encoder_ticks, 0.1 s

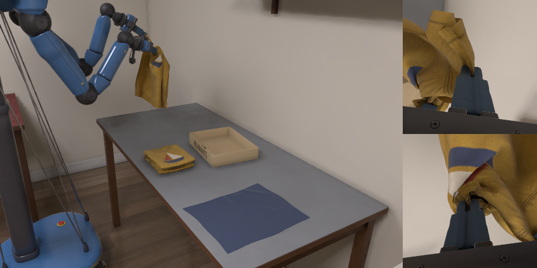R joints -16 23 118 12 -73 -8, 652 -10 1256, 82 43 -37, -46 89 0, 4. L joints -13 37 122 -9 -103 -83, 650 113 1327, 83 -5 -56, 56 2 83, 3. Torso joints 774. Base. Camera -100 -1728 1553, 48 79 -38, 86 -52 1
1869,2304,3390,2179,1218,1961,4,1895,2466,3437,1951,875,1101,3,774,0,0,2048

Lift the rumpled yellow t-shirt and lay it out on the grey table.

1869,2304,3390,2180,1219,1961,0,1895,2466,3438,1951,876,1100,0,774,0,0,2048
